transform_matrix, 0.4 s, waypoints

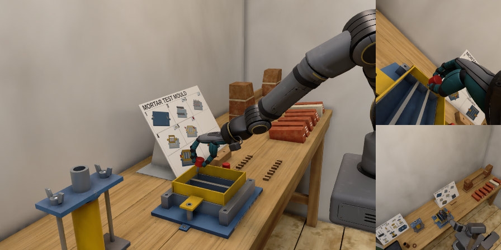R 533 153 137, 34 3 -94, 94 -1 34, 17, tips 14 26 103, 21 56 104, 4 56 103. Base. Camera 113 914 508, 49 -82 -29, -86 -50 -4
matrix: -0.001 0.942 0.336 0.533 0.999 -0.010 0.032 0.153 0.033 0.336 -0.941 0.137; gripper: 0.017; thumb: 0.014 0.026 0.103; index: 0.021 0.056 0.104; middle: 0.004 0.056 0.103
base: 0.000 0.000 0.000

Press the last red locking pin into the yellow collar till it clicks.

matrix: 0.004 0.994 0.108 0.511 1.000 -0.008 0.029 0.251 0.030 0.108 -0.994 0.121; gripper: 0.003; thumb: 0.015 0.047 0.094; index: 0.019 0.046 0.101; middle: 0.005 0.046 0.098
